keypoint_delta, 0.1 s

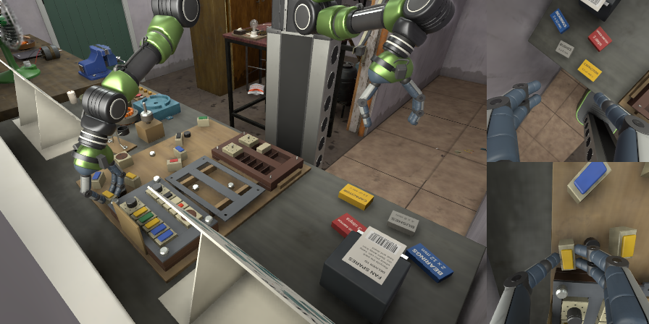R -366 513 581, 0 100 0, 56 0 83, 20, tips 0 -19 146, 12 18 147, -12 18 147. L 336 342 630, 12 95 -29, -96 19 20, 80, tips 0 49 146, 12 -48 147, -12 -48 147. Base. Camera 558, -2 59 81, 100 3 0

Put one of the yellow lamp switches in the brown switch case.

R500500500509501514491501486t500509496i500492497m500493497 L500500500504499499496501501t500499500i500501500m500501500 B500500500
